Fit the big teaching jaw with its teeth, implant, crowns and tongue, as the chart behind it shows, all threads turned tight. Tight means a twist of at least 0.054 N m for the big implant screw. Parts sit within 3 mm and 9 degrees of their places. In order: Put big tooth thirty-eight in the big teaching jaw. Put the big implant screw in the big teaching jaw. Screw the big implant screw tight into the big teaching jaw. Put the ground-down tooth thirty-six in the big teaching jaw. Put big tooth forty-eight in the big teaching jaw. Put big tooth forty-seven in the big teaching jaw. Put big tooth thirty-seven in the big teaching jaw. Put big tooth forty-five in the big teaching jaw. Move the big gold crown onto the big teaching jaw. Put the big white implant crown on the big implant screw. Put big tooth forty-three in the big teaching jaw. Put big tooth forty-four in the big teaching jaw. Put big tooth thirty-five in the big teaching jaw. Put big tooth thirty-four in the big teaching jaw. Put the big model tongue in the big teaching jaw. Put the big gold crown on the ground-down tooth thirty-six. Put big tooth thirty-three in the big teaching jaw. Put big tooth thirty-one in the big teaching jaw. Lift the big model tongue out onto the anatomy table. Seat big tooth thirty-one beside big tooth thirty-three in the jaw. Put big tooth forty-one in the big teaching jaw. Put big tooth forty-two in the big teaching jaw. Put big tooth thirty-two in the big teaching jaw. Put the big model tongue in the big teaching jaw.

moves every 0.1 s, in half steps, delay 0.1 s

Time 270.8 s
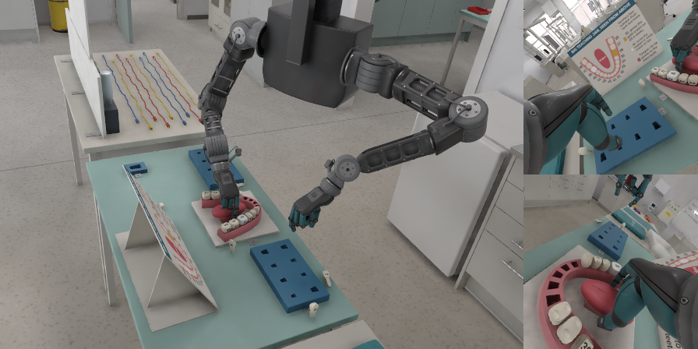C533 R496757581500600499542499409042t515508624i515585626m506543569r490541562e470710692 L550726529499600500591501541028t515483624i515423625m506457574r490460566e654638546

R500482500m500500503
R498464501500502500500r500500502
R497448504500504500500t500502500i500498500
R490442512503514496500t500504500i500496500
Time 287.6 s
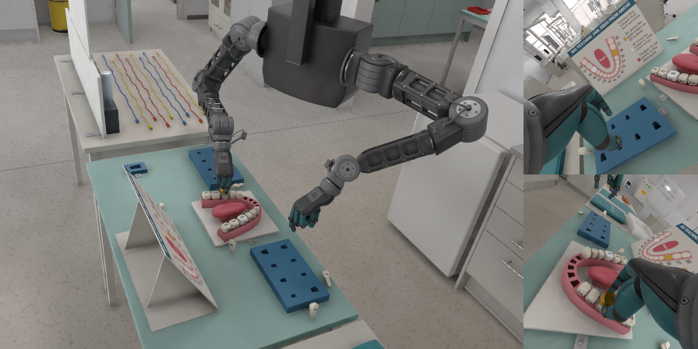C533 R491750600500600500515500401014t515525624i515565625m507544563r490542556e463700711 L550726529499600500591501541028t515483624i515423625m506457574r490460566e654638546

R500510500499500498500
R500512500
R500512500
R500510500
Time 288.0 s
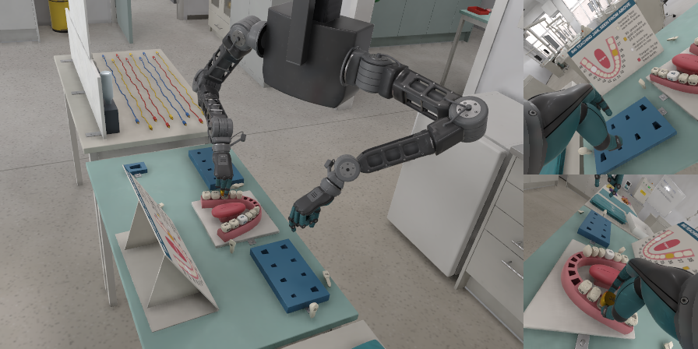C533 R491752600500600499515499401014t515525624i515565625m507544563r490542556e463700712 L550726529499600500591501541028t515483624i515423625m506457574r490460566e654638546

R501510502
R501512502
R500512500
R500512500
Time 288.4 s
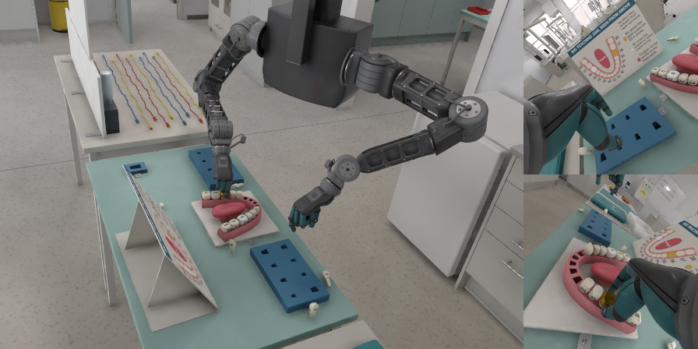C533 R491754600500600499515499401014t515525624i515565625m507544563r490542556e464700712 L550726529499600500591501541028t515483624i515423625m506457574r490460566e654638546

hold
R498508501500500500500
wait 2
R500500500
hold
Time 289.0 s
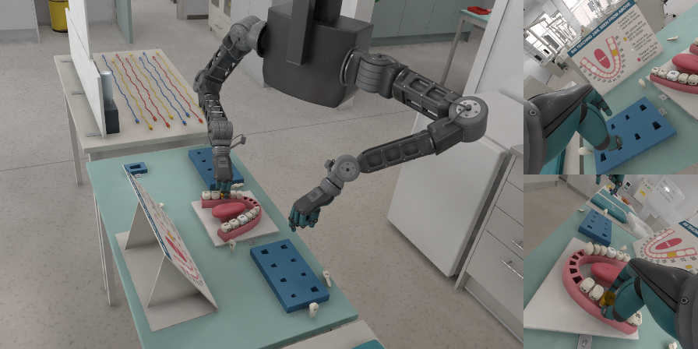C533 R491754600500600499515499401014t515525624i515565625m507544563r490542556e464700712 L550726529499600500591501541028t515483624i515423625m506457574r490460566e654638546

hold
hold
R500500500
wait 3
Rt500508498i501493498m500501499r500501499 L504504489500490500500t500498500i500501500
Rt500502500i500498500m500501500r500501500 L506510477500478500500t500494499i500505499m500500499r500500499
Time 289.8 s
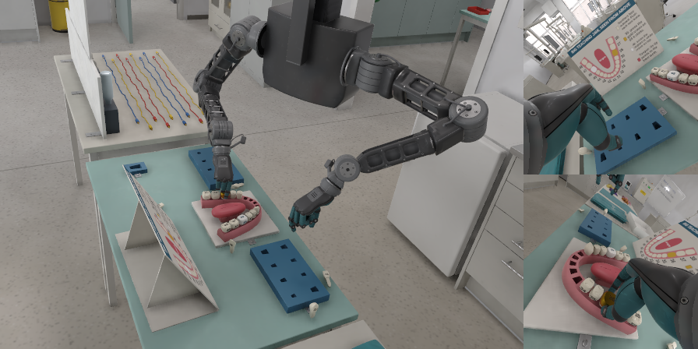C533 R491754600500600499515499401014t515525624i515565625m507544563r490542556e464700712 L550726529499600500591501541028t515483624i515423625m506457574r490460566e654638546

Rt500499500i500501500m500499500r500499500 L511516459500462500500t500499500i500501500m500500501r500500501
Rt500497500i500503500m500499501r500499501 L513522442500446500500t500501500
Rt500495500i500506500 L518530424500428500500r500500501
Rt500495500i500507500m500500505r500499504 L519534414500418500500
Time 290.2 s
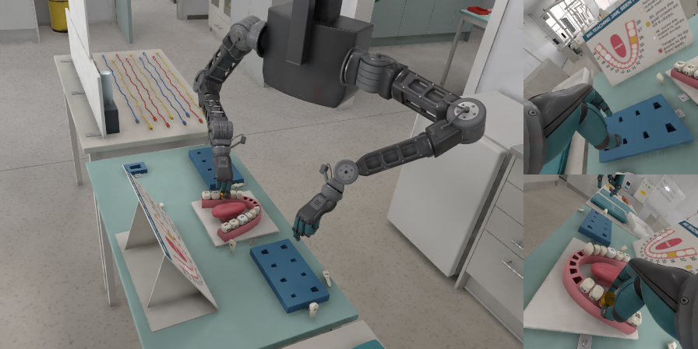C533 R491754600500600499515499401017t515523624i515567625m507544563r490542556e464700712 L552730521499600500577501564025t515481624i515425625m506457574r490460566e652640544

R500492500t500498500i500505500m499500506r500498506 L520534411498416501500
R498482501i500502500m499500506r500498506 L521534413498416501500
R492462502m500500506r500499505 L523534412500416500500
R480442505500498500500t500497500i500503500 L522534410500416500500
